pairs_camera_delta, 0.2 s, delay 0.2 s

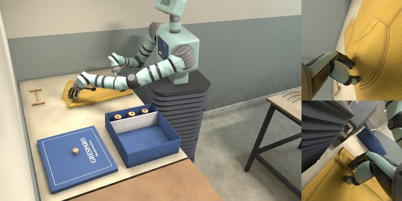R -198 -77 1741, -5 87 50, 43 47 -77, 28, tips 13 19 105, 18 60 105, 3 60 105. L -483 -11 1596, -38 87 32, 53 49 -69, 31, tips 12 -18 104, 18 -61 105, 3 -61 105. Base. Camera 923, 8 -83 -55

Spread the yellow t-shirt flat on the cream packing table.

R: position x=+0 y=+0 z=+0 grip=+1 thumb thumb_x=+0 thumb_y=+0 thumb_z=+0 index index_x=+0 index_y=+0 index_z=+0 middle middle_x=+0 middle_y=+0 middle_z=+0 | L: position x=-1 y=+1 z=+0 grip=+1 thumb thumb_x=+0 thumb_y=+1 thumb_z=+0 index index_x=+0 index_y=+0 index_z=+0 middle middle_x=+0 middle_y=+0 middle_z=+0 | base forward=+0 left=+0 turn_left=+0.0
